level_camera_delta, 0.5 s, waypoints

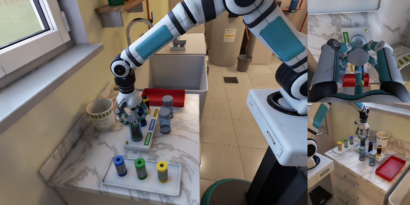R -131 500 576, 0 100 0, -38 0 93, 49, tips 0 -34 145, 30 -9 146, 18 25 146, -19 26 146, -34 -10 145. Base. Camera 650, -5 59 81, 100 8 0

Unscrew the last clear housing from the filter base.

R501499499500379500485t500530483i460511473m476466472r525464471l541513473 B499500500
